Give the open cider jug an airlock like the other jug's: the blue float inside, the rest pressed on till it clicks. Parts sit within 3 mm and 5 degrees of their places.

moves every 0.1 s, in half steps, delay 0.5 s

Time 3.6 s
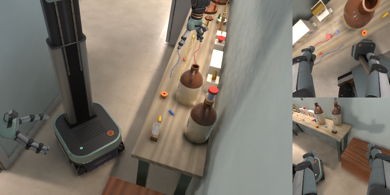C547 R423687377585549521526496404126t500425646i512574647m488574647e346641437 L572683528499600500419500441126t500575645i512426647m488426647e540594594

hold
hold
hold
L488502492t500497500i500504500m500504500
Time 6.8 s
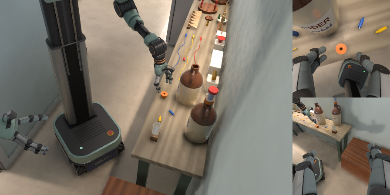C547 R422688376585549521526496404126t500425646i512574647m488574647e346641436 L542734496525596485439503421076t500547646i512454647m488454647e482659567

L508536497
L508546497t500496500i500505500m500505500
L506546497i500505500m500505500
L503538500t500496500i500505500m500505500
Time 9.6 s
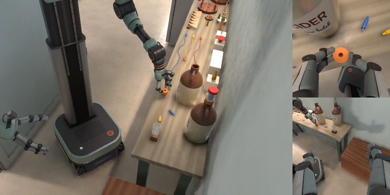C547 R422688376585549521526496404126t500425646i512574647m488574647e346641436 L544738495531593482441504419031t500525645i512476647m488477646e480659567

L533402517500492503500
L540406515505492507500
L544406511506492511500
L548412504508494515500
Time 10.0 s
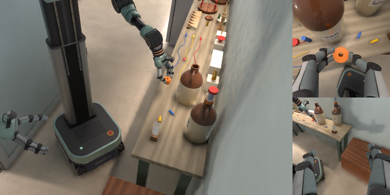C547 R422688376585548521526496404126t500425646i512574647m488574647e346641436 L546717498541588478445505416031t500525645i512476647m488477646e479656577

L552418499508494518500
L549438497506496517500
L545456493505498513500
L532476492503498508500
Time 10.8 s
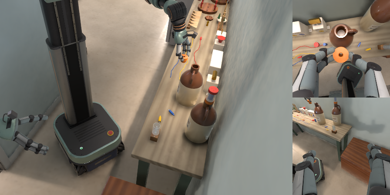C547 R423688376585549521526496404126t500425646i512574647m488574647e346641436 L563684500529595487452503412031t500525645i512476647m488477646e515642581

hold
hold
hold
hold
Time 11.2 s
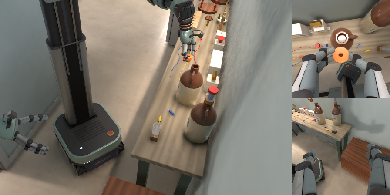C547 R422688376585549521526496404126t500425646i512574647m488574647e346641437 L567683499526596489453503412031t500525645i512477647m488477646e519642577

L511498497
L525498491501500501500
L540498480
L549500474501500501500
L537506480
L519512491
L506514500
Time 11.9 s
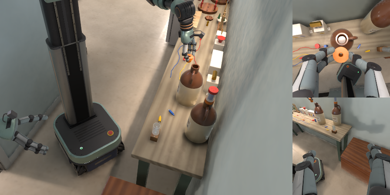C547 R422687376585549521526496404126t500425646i512574647m488574647e346641436 L569683497526596489453503412031t500525645i512476647m488477646e520642574

L499516504
L499520504
L500522503
L499518501
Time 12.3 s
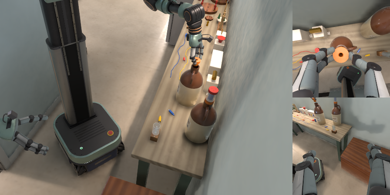C547 R423688376585549521526497404126t500425646i512574647m488574647e346641436 L577684493525596490453503412031t500525645i512477647m488477646e521644565

L499516501
hold
hold
hold
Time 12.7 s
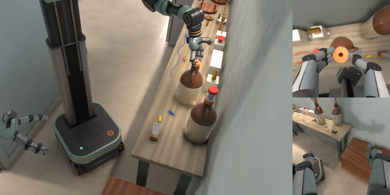C547 R422687376585549521526496404126t500425646i512574647m488574647e346641437 L577688493526596490453503412031t500525645i512477647m488477646e519646565

hold
L500504503t500474490i500521493m500520493
L499506504501500501500t500462479i500531486m500531486
L500510506t500459477i500533485m500533485
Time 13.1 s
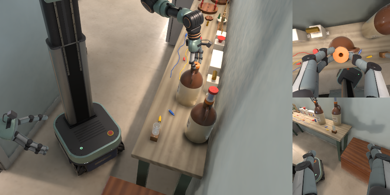C547 R422688376585549521526496404126t500425646i512574647m488574647e346641437 L577690493526596490453503412031t500525645i512477646m488477646e518646565

L500518506i500533484
L499524510502500504500m500533485
L500532511503498506500
L499536513t500460476i500533485
L498540514503498506500
hold
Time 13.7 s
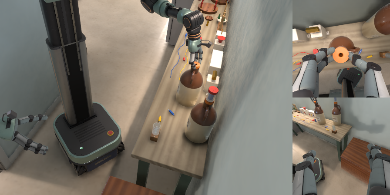C547 R422688376585548521526496404126t500425646i512574647m488574647e346641437 L577691493526596490453504412029t500524645i512477646m488478646e518647564

hold
L499532513
L498524511502500504500
L499516510500500503500
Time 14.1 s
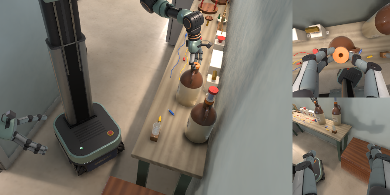C547 R421688376585548521526496404126t500425646i512574647m488574647e346641436 L577691493526596491453504412029t500524644i512478646m488478646e518647563

L499508507500500500500
L499504507
L499500507
hold
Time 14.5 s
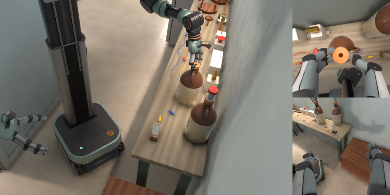C547 R422688376585548521526496404126t500425646i512574647m488574647e346641436 L577691493525596491453504412029t500524644i512478646m488477645e518647563

L499500507499500499500
hold
hold
L499498504t500468485i500525490m500525490
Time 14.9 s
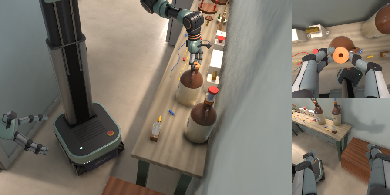C547 R422688376585549521526497404126t500425646i512574647m488574647e346641436 L577691493525596491452504412029t500524644i512478646m488478645e518647563

L499496504t500489497i500509498m500509498
Lt500501500i500499500m500499500
L499494504t500502500i500498500m500498500
L499494504t500502500i500497500m500497500
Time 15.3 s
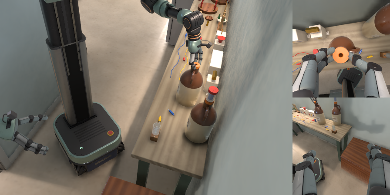C547 R422688376585549521526497404126t500425646i512574647m488574647e346641437 L577691493526596490452504412029t500524644i512478646m488478646e518647564

L499492504t500503500i500496500m500496500
L497482503499500499500t500512500i500486499m500487500
L493470499497504497500t500522500i500482500m500482501
L478458488493510493500t500516500
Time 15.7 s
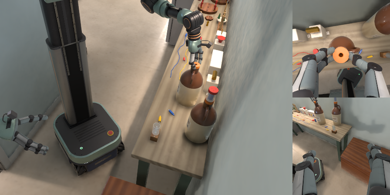C547 R422688376585549521526496404126t500425646i512574647m488574647e346641437 L577691493526596491453504412031t500526645i512477647m488477646e518647564

L461452477488516486500t500508500i500491500m500490500
L451462465485522484500
L443480453482526484500
L441496446482528487500
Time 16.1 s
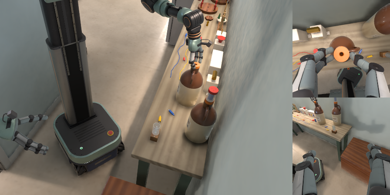C547 R422687376585549521526496404126t500425646i512574647m488574647e346641437 L577689493526596490453504412042t500531645i512471647m488472646e519646565

L445506444483530489500
L450514443486532492500
L453520445486534495500
L455522445489534498500
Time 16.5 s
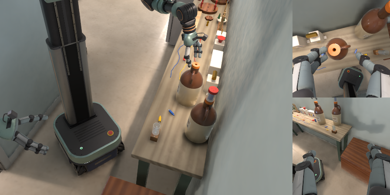C547 R422687376585549521526496404126t500425646i512574647m488574647e346641437 L570681488532593480443502418073t500546645i512456646m488456647e517646569

L457526447490534499500
L457530444493536499500
L460532444494538500500
L462534443497538500500
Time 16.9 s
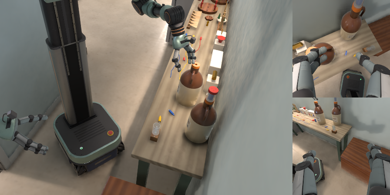C547 R422688376585549521526496404126t500425646i512574647m488574647e346641436 L558682474533586460425498434073t500546645i512456646m488456646e502655565

L464538442499538499500
L465542443500536497500
L465548443501536499500
L467552445501536499500
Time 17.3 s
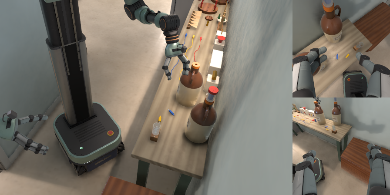C547 R422687376585549521526496404126t500425646i512574647m488574647e346641436 L548688462522583448411495455073t500546645i512456646m488456646e494658557

L468558443500536497500
L472568444500534497500
L475574450500532497500
L480570460498526496500
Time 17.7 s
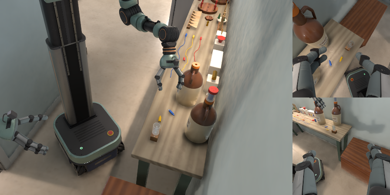C547 R422688376585549521526496404126t500425646i512574647m488574647e346641437 L541695451509582444403496478073t500546645i512456646m488456646e490660548

L488558472497518497500
L494544486497512497500
L497528494499508499500
L499512499
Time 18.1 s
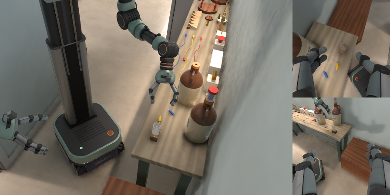C547 R422688376585549521526496404126t500425646i512574647m488574647e346641437 L533710437494583444400498507073t500546645i512456646m488456646e490658532

hold
hold
hold
hold
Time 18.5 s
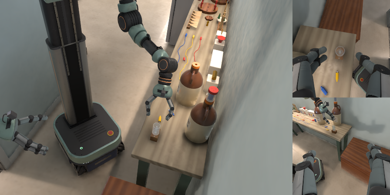C547 R422688376585549521526497404126t500425646i512574647m488574647e346641437 L531722431489582444402500519073t500546645i512456646m488456646e492656526

L500508497t500494500i500505500m500505500
L501520490
L501532484i500505500m500505500
L501542484t500495500i500505500m500505500
L501544490t500495500i500505500m500505500
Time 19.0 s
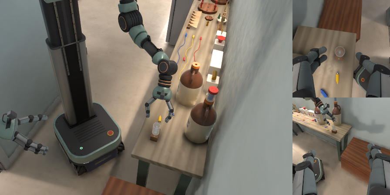C547 R422688376585549521526496404126t500425646i512574647m488574647e346641437 L531723430488582444402500520073t500546645i512456646m488456646e492656526

L500538497i500505500m500505500
L500526503t500495500i500505500m500505500
L499514504t500495500i500505500m500505500
L502504504i500505500m500505500
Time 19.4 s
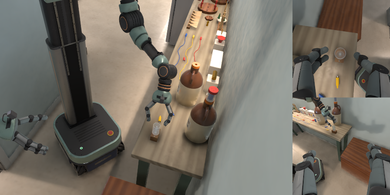C547 R422688376585549521526496404126t500425646i512574647m488574647e346641437 L531728428488582444402500520063t500541645i512460646m488460646e493654523

L500500503t500496500i500505500m500505500
Lt500496500i500505500m500505500
Lt500496500i500505500m500505500
Lt500496500i500505500m500505500
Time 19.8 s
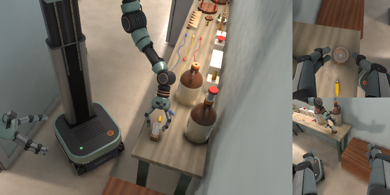C547 R422688376585549521526496404126t500425646i512574647m488574647e346641437 L531736427488582444402500520052t500535645i512466646m488466646e496651517

Lt500496500i500505500m500505500
Lt500496500i500505500m500505500
Lt500496500i500505500m500505500
Lt500496500i500505500m500505500
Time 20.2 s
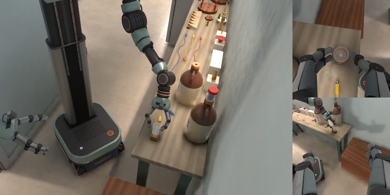C547 R422688376585549521526496404126t500425646i512574647m488574647e346641437 L531736427488582444402500520041t500530645i512472646m488471646e497651517

Lt500498500i500501500m500502500
L500496503t500493498i500505498m500505498
L500484503t500487496i500509497m500510497
L500468503t500485495i500511496m500511496
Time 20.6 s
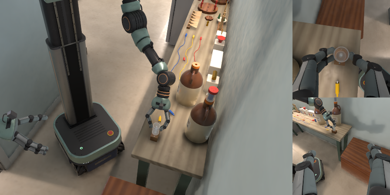C547 R422688376585549521526496404126t500425646i512574647m488574647e346641437 L531736427488582444402500520032t500526645i512477647m488477647e497651517

L503440506500496500500t500485495i500512497m500512497
L506420514500492500500m500512496
L518416536500484500500
L532420560499476501500
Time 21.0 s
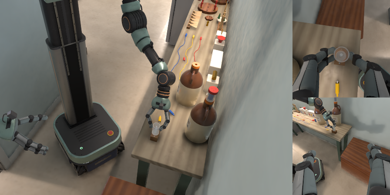C547 R422688376585549521526497404126t500425646i512574647m488574647e346641437 L531736427488582444402500520029t500525645i512479646m488478646e496652518

L538430574499468501500
L540438578499464501500
L536446576500464500500
L533450571500464500500
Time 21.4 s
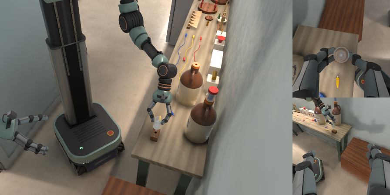C547 R422688376585548522526497404126t500425646i512574647m488574647e346641437 L533721430492582444401500514028t500524645i512479647m488479646e491656526

L531452570500462500500
L530454568499462501500
L528454570500462500500
L525456567500464500500
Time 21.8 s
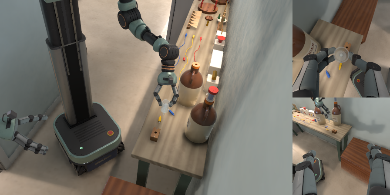C547 R422688376585549521526496404126t500425646i512574647m488574647e346641437 L540709443504582443400499493028t500524645i512479647m488479646e490659538

L525454567500462500500
L527452565500462500500
L524450566500464500500
L524450566501464501500
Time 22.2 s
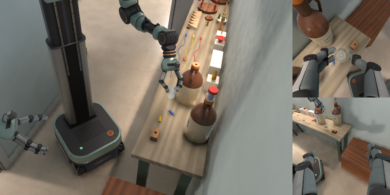C547 R422688376585548521526497404126t500425646i512574647m488574647e346641437 L547699457519582446406499466028t500524645i512479647m488479646e491659553

L525446570501462501500
L527442574504462501500
L528438575503464503500
L530440574503468503500
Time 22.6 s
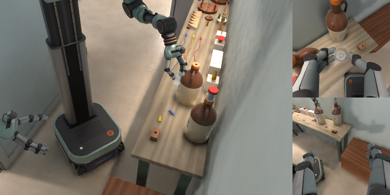C547 R422688376585549521526496404126t500425646i512574647m488574647e346641436 L553689471532582453418499442028t500524645i512479647m488479646e494657565

L529448563503474503500
L529456548501480501500
L528472529501488501500
L522488512501494501500
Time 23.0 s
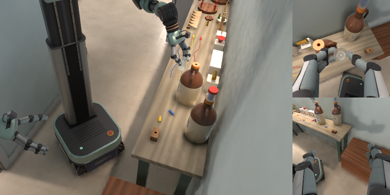C547 R422688376585548521526496404126t500425646i512574647m488574647e346641436 L558678486543583465437500423028t500524645i512479647m488479646e504650578

L511498502
L504498501500498500500
hold
hold
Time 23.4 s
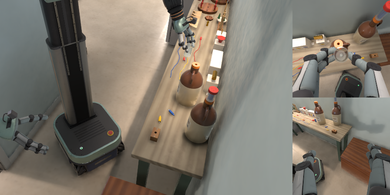C547 R422687376585549521526496404126t500425646i512574647m488574647e346641436 L565668498547584474451500413028t500524645i512479647m488479646e524629591

hold
hold
hold
hold
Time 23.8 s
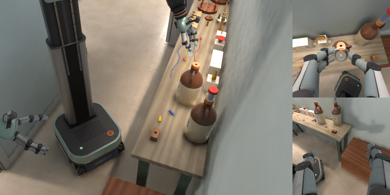C547 R422688376585549521526496404126t500425646i512574647m488574647e346641436 L567668498547585475453500412028t500524645i512479647m488479646e527624592

L497498503
hold
L497498503
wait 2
L510498495
L524498489499500499500
L538498483
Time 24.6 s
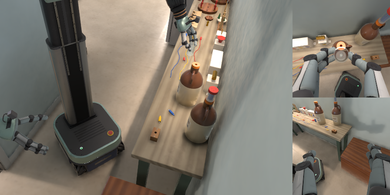C547 R422688376585549521526496404126t500425646i512574647m488574647e346641436 L567668499547585475453500412028t500524645i512479647m488479646e527624592

L546502480497500497500
L535508483
L518512492
L503514500
L499516504
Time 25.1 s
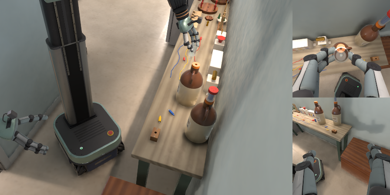C547 R422688376585549521526496404126t500425646i512574647m488574647e346641436 L570668497547584475453500412028t500524645i512479647m488479646e526627590

L497518503
L499518501
L499524501
L500530503
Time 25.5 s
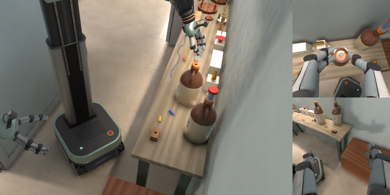C547 R423688376585549521526496404126t500425646i512574647m488574647e346641437 L577670493548584474453500412028t500524645i512479647m488479646e524634584

L500526503
L499516501
L497508503
hold
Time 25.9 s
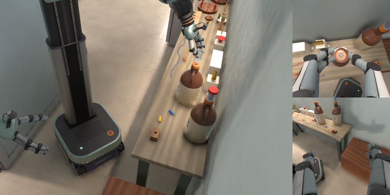C547 R422687376585549521526496404126t500425646i512574647m488574647e346641437 L577674494548584474453500412028t500524645i512479647m488479646e522636583

hold
hold
L500502503t500475489i500520492m500519493
L500506503501500501500t500463479i500530485m500529487
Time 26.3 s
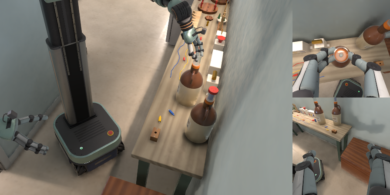C547 R422688376585549521526496404126t500425646i512574647m488574647e346641436 L577679493548584474453500412028t500524645i512479647m488479646e518640582

L500510506t500460477i500533484m500532486
L500516508503500503500m500532485
L502524510502498504500i500533484
L503530511503498506500
L502534513i500532484
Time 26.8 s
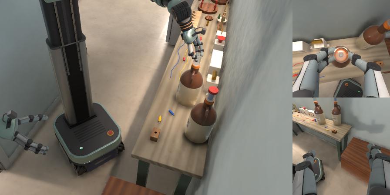C547 R422688376585549521526496404126t500425646i512574647m488574647e346641436 L577679493548584474453500412027t500523645i512480646m488479646e518640582

L501538517505498507500
hold
hold
L501530514502498504500
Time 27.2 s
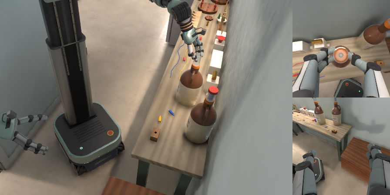C547 R422688376585548521526496404126t500425646i512574647m488574647e346641436 L577680493548584474452500412026t500522644i512480646m488479646e518640581

L500522511
L499514510500500503500
L499508507501500501500
L499508507
